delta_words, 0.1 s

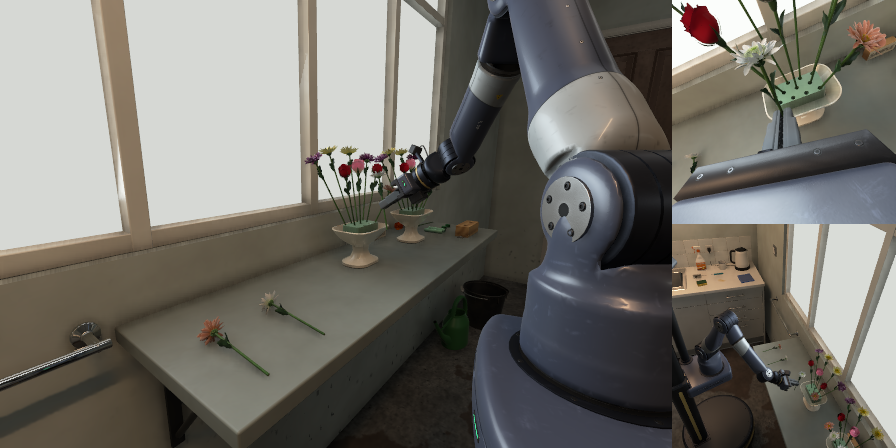R 135 127 867, -62 57 54, 67 4 74, 3. Base. Camera 324, 0 21 98, 100 0 0

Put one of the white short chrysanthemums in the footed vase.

R right 14 up 7 away 25 tipaway 4 ccw 1 tipleft 8 open 2 B500500500
